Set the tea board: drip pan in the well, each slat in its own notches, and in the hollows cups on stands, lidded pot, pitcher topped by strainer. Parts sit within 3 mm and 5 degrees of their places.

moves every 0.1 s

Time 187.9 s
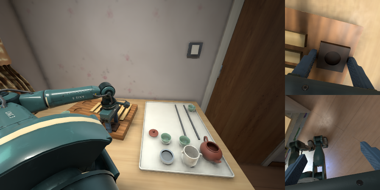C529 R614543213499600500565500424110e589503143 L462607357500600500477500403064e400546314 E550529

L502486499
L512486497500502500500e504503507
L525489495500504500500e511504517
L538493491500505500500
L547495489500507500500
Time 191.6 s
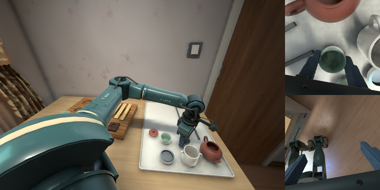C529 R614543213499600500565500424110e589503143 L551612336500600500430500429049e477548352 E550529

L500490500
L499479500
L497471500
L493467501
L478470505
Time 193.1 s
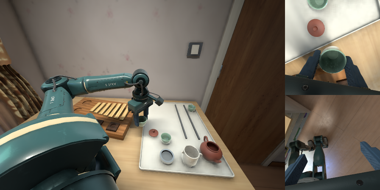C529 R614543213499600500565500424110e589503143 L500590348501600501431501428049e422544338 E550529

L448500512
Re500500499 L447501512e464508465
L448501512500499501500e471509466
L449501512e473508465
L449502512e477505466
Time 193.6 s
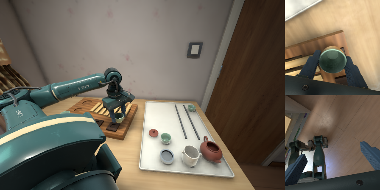C529 R614543213499600500565500424110e589503143 L469591355501600501431501428049e404548319 E550529

L448502513e480505467
L449503512e485504471
L448503512e487504472
L448503512e489503474
L449504512e492503479
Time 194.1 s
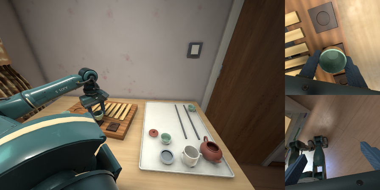C529 R614543213499600500565500424110e589503143 L444592361500600501431501427049e395551303 E550529

L450506512e495502485
L450506512500499501500e496500488
L454507511e497501490
L465507508
L476507506
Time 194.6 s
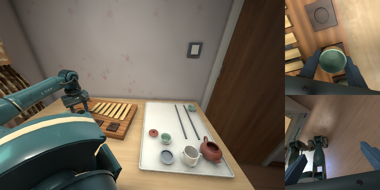C529 R614543213499600500565500424110e589503143 L417596368500600500432500427049e393552296 E550529

L488505503
L496502501
L500500500
hold
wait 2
L500503500
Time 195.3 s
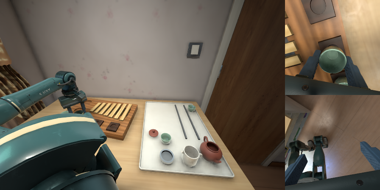C529 R614543213499600500565500424110e589503143 L413597369500600501432500427049e393551296 E550529

L500507500
L499509500
L499510501
L500509500
L501508500
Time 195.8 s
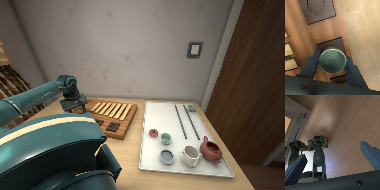C529 R614543213499600500565500424110e589503143 L413602369500600501432500427049e393552296 E550529

hold
L500501500
hold
hold
L500501500500500500511
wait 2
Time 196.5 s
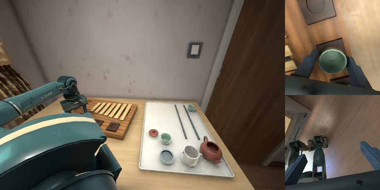C529 R614543213499600500565500424110e589503143 L413603369500600501432500427060e393552296 E550529

hold
L500493500
L500483500e500501500
L508479498
L522482495
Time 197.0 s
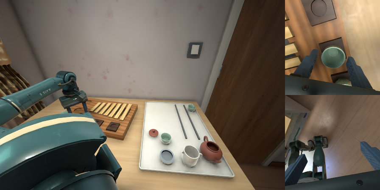C529 R614543213499600500565500424110e589503143 L414597369500600501432501427060e393551296 E550529

L537488491500500500504
L548494489
L552498488e504500513
L554499487e506503517
L554500487499501499500e508501521
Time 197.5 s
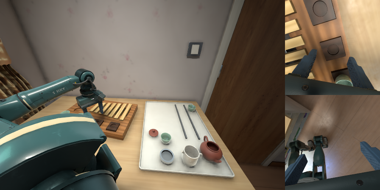C529 R614542213499600500565500424110e589503143 L439593363500600501432501427064e395551302 E550529

L555500487e510497525
L554501487e513497528
L554501487
L553502487
L553503487
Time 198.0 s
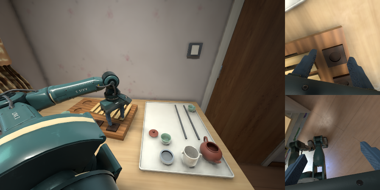C529 R614543213499600500565500424110e589503143 L471595355500600500431500427064e403549318 E550529

L553502488500501500500
L555502487
L555503487
L554503488
L553504488500500499500
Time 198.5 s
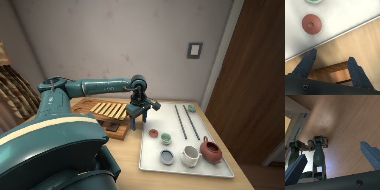C529 R614543213499600500565500424110e589503143 L500596348500600500431500428064e423545338 E550529

L554505487
L553505487500501499500
L551506488e551496519
L545508490e546495514
L533508493e535498508
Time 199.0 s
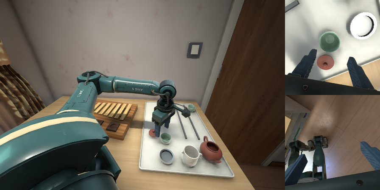C529 R614543213499600500565500424110e589503143 L525599341500600500430500429064e449542350 E550529

L520507496
hold
L501501500
L500500500
hold
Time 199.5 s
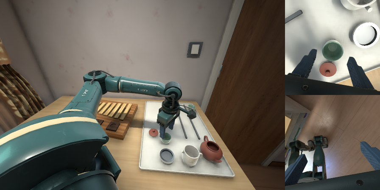C529 R614542213499600500565500424110e589503143 L530600340501600500430501429064e455542351 E550529

L500507500
L500520500
L499527501
L499524500
L500516500
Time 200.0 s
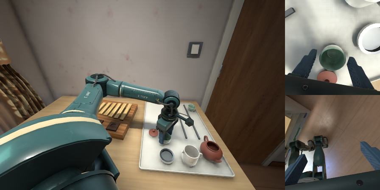C529 R614542213499600500565500424110e589503143 L530610340501600500430500429064e455545351 E550529

hold
L500502500
hold
L500500500500500500475
hold
hold
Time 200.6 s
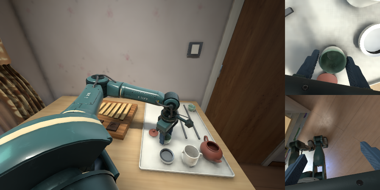C529 R614542213499600500565500424110e589503143 L530611340501600500430501429050e455546351 E550529

hold
hold
hold
L500496500
L500488500
L498480500
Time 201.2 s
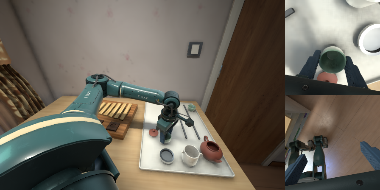C529 R614542213499600500565500424110e589503143 L530609340501600500430501429049e455545351 E550529

L496474501
L486472503
L471474507
L457479510
L452485511
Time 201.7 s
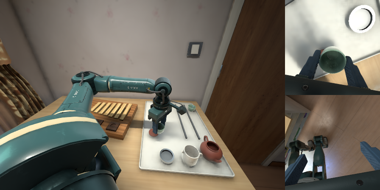C529 R614542213499600500565500424110e589503143 L518596343501600501430501429049e442542348 E550529

L449490512
L448493512500499501500
L449496512
L449497512
L448498512
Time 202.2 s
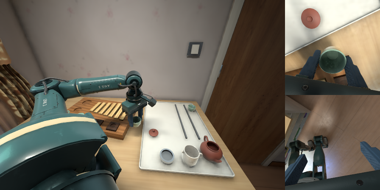C529 R614542213499600500565500424110e589503143 L491592350501600501431501428049e417545333 E550529

L448500512
L449501513500499500500
L449501513e474509464
L448502512e479511466
L448503512
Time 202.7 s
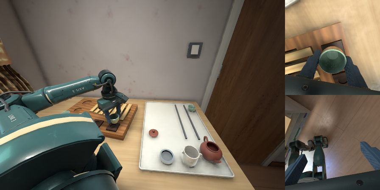C529 R614543213499600500565500424110e589503143 L463593357501600500431501428049e401551314 E550529

L449505512
L451506512500499501500
L459506511
L470507508e495504487
L482506504
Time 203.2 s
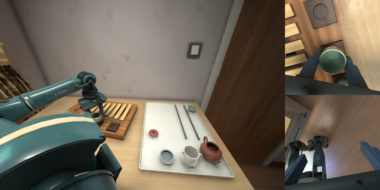C529 R614543213499600500565500424110e589503143 L441596362501600500432501427049e395552302 E550529

hold
hold
hold
L500500500
hold
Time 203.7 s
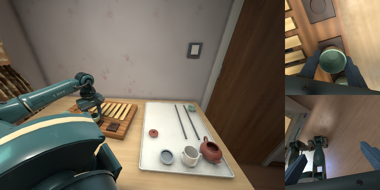C529 R614543213499600500565500424110e589503143 L438597363500600500432500427049e395552301 E550529

L500504500
L500507500
L500509500
L500509500
L500509500
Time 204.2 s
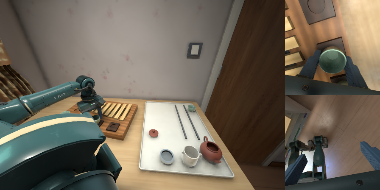C529 R614543213499600500565500424110e589503143 L438601363500600500432500427049e395552301 E550529

L500507500
L500504500
hold
hold
L500501500500500500511
hold
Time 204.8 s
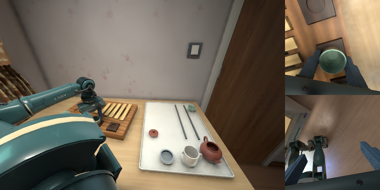C529 R614543213499600500565500424110e589503143 L437603363500600501432501427053e394552300 E550529

hold
hold
L501494500
L500483500
L508478502500498499500
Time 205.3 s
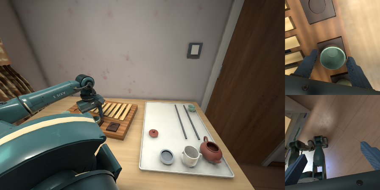C529 R614543213499600500565500424110e589503143 L438598363500600501432501427060e395551301 E550529

L522482506499495498500e508500520
L536488509498492497504e514500531
L547493512497489496500e517497535
L553496513496486495500e521494538
L554499513496485495500e523495537
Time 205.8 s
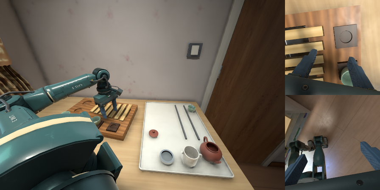C529 R614543213499600500565500424110e589503143 L460594369507600496447501415064e402551316 E550529

L555500513497485494500
L555499514498484493500
L554499514498483493500
L555501515498483493500
L555501515498483492500
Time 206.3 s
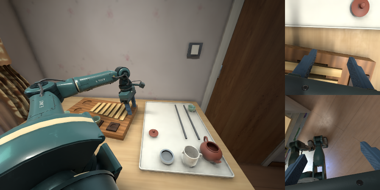C529 R614543213499600500565500424110e589503143 L487593375519598495473501404064e416546333 E550529

L554501515499483492500
L554501515500483492500
L553501515500483492500
L553501515501482492500
L553501516501482492500
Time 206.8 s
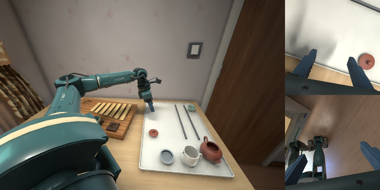C529 R614543213499600500565500424110e589503143 L519594383534594503508500400064e432544344 E550529

L554502517502483492500e534496514
L554502518503483492500e535497513
L553501517503482492500e536498511
L553502517503482492500e540499510
L553503518504483493500e543499508
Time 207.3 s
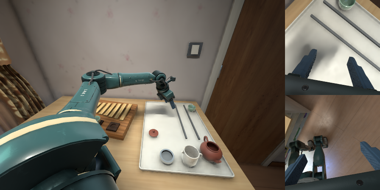C529 R614543213499600500565500424110e589503143 L549595392544588519539500408064e453542351 E550529

L552504518504484494500e545499505
L552503517504484494500
L553503518505485494500
L551505518505486494500
L549506517505487495500
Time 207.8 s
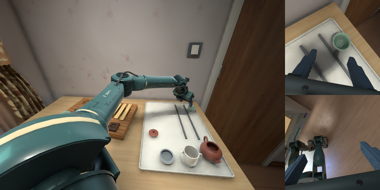C529 R614543213499600500565500424110e589503143 L577598400545582536563500422064e480544351 E550529

L543506515504488496500
L533506512503491497500
L519505508503495498500
L507503504
hold
